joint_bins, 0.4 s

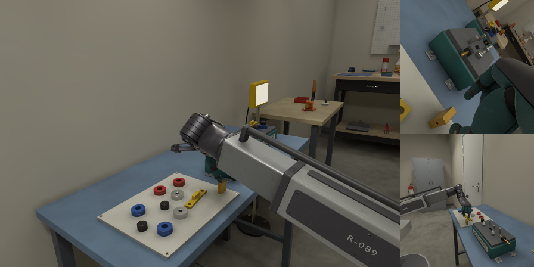R joints -17 106 129 -46 -95 57, 674 49 875, -7 -24 -97, 62 -77 15, 21, tips 14 19 122, 15 75 123, 6 37 87, -9 31 78, -19 32 70. Torso joints 390. Base. Camera 53 509 1255, 81 -50 -31, -53 -85 -2

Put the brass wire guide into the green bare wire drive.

134 130 135 147 113 175 59 128 128 128 128 128 128 128 128 128 128 128 128 128 128 128 128 128 128 128
